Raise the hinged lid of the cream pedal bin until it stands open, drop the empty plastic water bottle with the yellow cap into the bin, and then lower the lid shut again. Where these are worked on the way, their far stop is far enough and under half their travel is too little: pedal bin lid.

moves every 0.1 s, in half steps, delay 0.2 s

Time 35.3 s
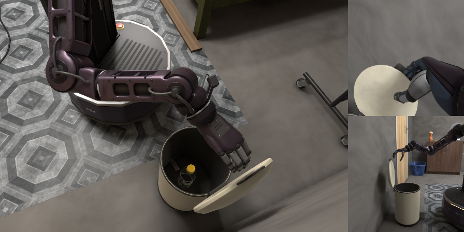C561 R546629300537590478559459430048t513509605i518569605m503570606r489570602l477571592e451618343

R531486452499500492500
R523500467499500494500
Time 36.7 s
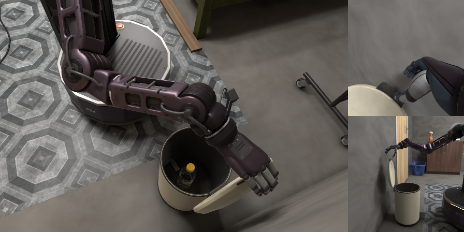C561 R554623287544587477556454431048t513509605i518569605m503570606r489570602l477571592e462613340

R505536507
R507550509
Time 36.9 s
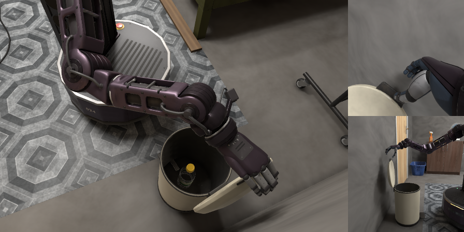C561 R554623287544587477556454431048t513509605i518569605m503570606r489570602l477571592e462613340

R507550509
R507546509
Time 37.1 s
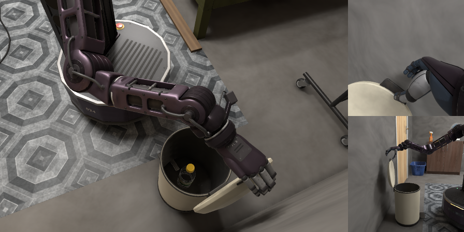C561 R555627288544587477556454431048t513509605i518569605m503570606r489570602l477571592e462615341

R505540509
R500530514498498500500
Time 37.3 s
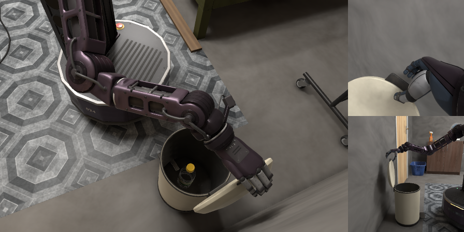C561 R555632289544587477556454431048t513509605i518569605m503570606r489570602l477571592e463617342

R493520523496498497500
R482512540494496497500
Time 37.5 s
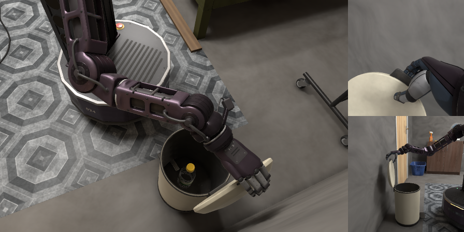C561 R556636290544587477556453431048t513509605i518569605m503570606r489570602l477571592e463618344

R470510552490494497500
R460512565487492494500
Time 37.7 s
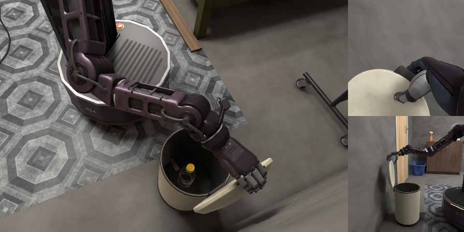C561 R555637292545586476556452433048t513509605i518569605m503570606r489570602l477571592e462620345

R457520577485490492500
R451528588485488492500
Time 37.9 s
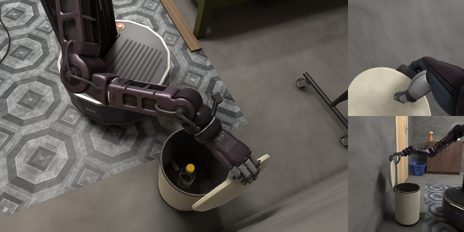C561 R552638297547585474557449436049t513509605i518570605m503570606r489570602l477571592e457623346

R446534595483486492500
R444542597483488492500
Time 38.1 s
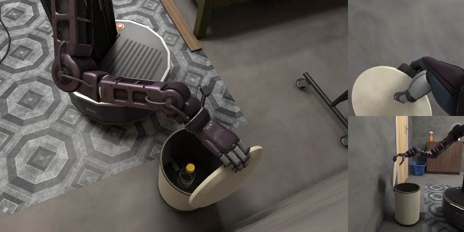C561 R547640305550582472557444440049t513509605i518570605m503570606r489570602l477571592e450627350

R446548593483488492500m500499499
R448558592483488492500
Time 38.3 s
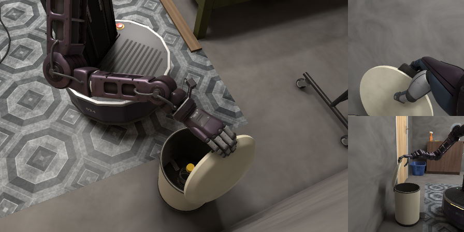C561 R542643314554578469558439446049t513509605i518570605m503570606r489570602l477571592e442632356

R449566588483488490500
R454576582483488490500
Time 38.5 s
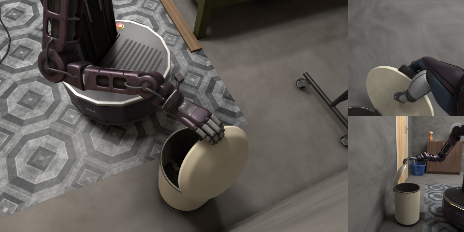C561 R536647323558575467558434452048t513509605i518570605m503570605r489570602l477571592e434636364

R457582575483488492500
R463590563483488492500
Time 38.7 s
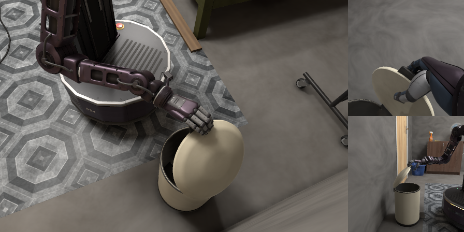C561 R531654332562571465557429459048t513509605i518570605m503569605r489570602l477571592e429641375

R468598556483488492500
R475598545485488492500
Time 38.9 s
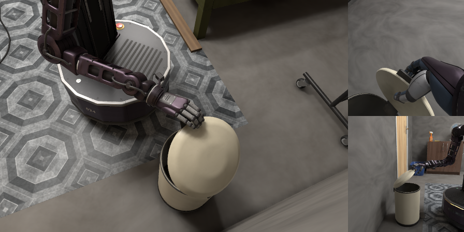C561 R527662339565567464557426465048t513509605i518570605m503569605r489570602l477571592e426644388

R483592536487490494500
R489578523489492494500
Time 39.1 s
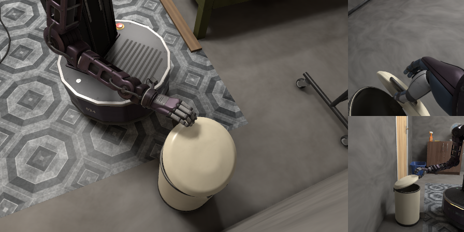C561 R524671344569562463556422472048t513509605i518570605m503569605r489570602l477571592e426646399

R494566515491494495500t500500499
R497552508494496497500
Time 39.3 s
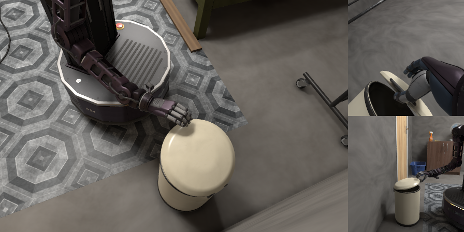C561 R522680347571559462555420477048t513509605i518570605m503569605r489570602l477571592e430648405

R499544504496496499500
R500538500498498500500t500501500
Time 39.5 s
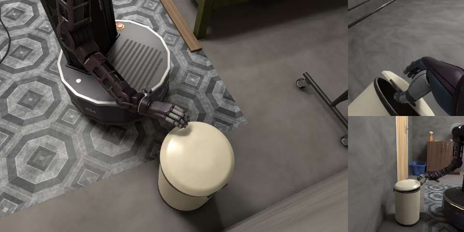C561 R522686348573557462554418481049t513508604i518570605m503569605r489570602l477571592e433649407

R500532498
R500528500t499502500
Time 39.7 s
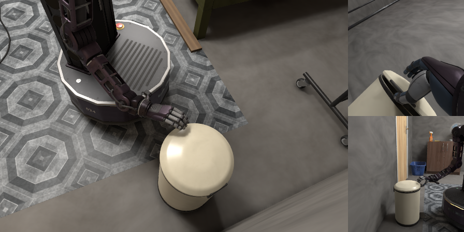C561 R522690349574556462554417483049t513508604i518570605m503569605r489570602l477571592e436649406

R500524500
R500516500t500500501
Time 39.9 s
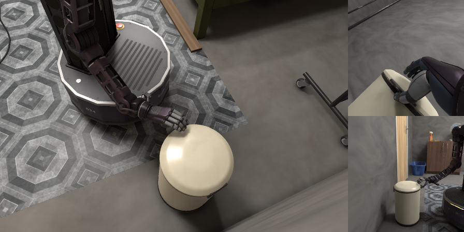C561 R522693348574556462553417483048t513509604i518570605m503569605r489570602l477571592e438650405

hold
hold
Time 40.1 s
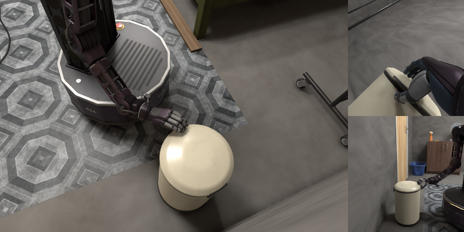C561 R522695348574556462553417482047t512510604i518570605m503569605r489570602l477571592e440650405

hold
Rt500500499
hold
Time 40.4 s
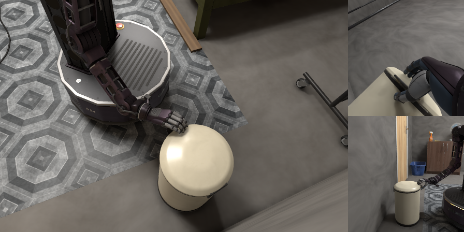C561 R522695348574556462554417482048t513509605i518570605m503569605r489570602l477571592e440650405

Re486496482
Re476492468
Re473492462
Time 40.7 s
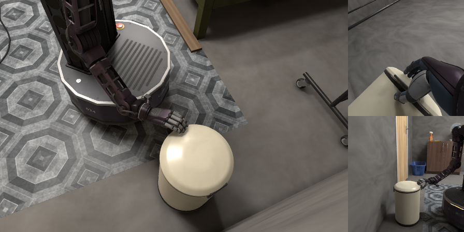C561 R522695348574556462554417482048t513509604i518570605m503569605r489570602l477571592e440650405

Re475492462
Re477490460
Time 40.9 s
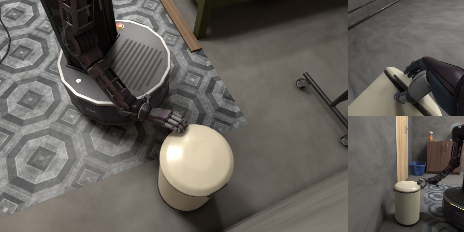C561 R522695348574556462554417482048t513509604i518570605m503569605r489570602l477571592e438649402

Re482490459
Rt500498500i500502500m500503500r500502500l500502500e484490459
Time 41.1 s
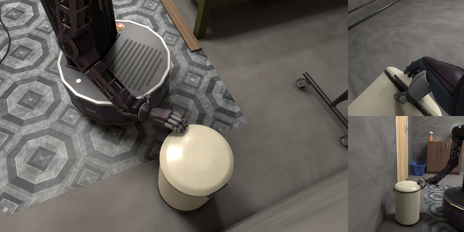C561 R522695348574556462554417482048t513509604i518570605m503569605r489570602l477571592e436649398

R491502509t500486500i500514500m500515500r500514500l500510497
R479502521t500481499i500519499m500519500r500517500l500514495
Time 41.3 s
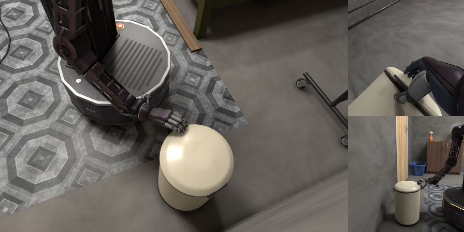C561 R522695348573556462554417482049t513509604i518570605m503570605r489571602l477572592e433647392

R460500541m500515500l499513494e456490522
R443496557r500507500
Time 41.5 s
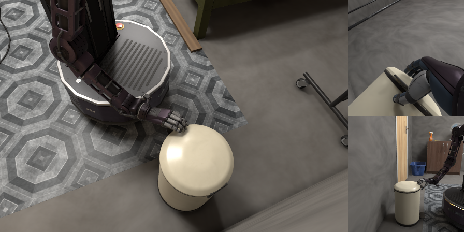C561 R520695349573556462554418482066t513501605i518579606m503579605r489579602l477578591e432647391

R432480565r500504500
R428462568
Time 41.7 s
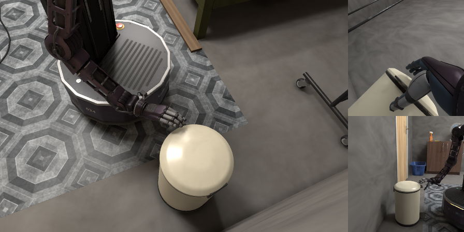C561 R516695354573556462554418482081t513491603i518589604m503588605r489587602l477586587e428646393

R437444558
R453434544
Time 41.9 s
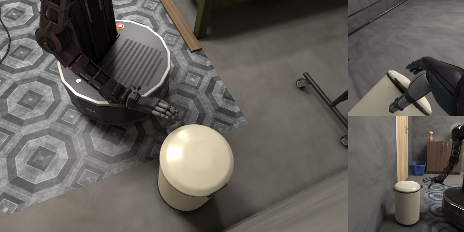C561 R509692360573556462554418482081t513490603i518589604m503589605r489590602l476588586e421644397

R472438528
R484452516
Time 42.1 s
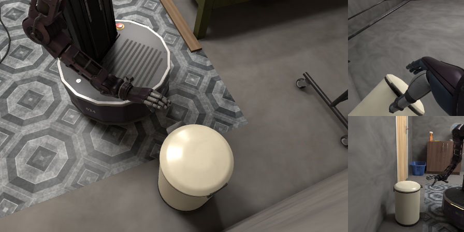C561 R503687366573556462554418482081t513490603i518589604m503589605r489590602l476588586e413640403

R493474507
R497490504
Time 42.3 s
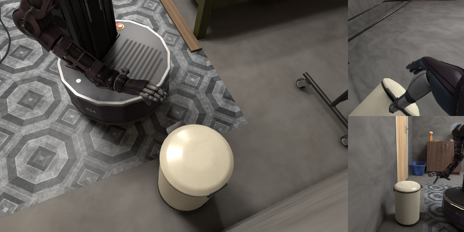C561 R500680368573556462554418482081t513490603i518589604m503589605r489590602l476588586e407636406

hold
R502502500
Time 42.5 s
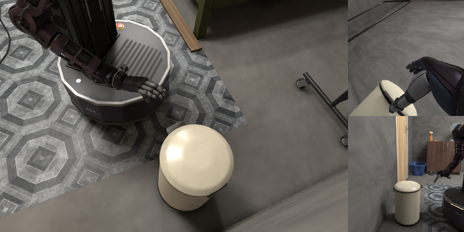C561 R499678369573556462554418482081t513489603i518589604m503589605r489590602l476588586e404634407

hold
hold
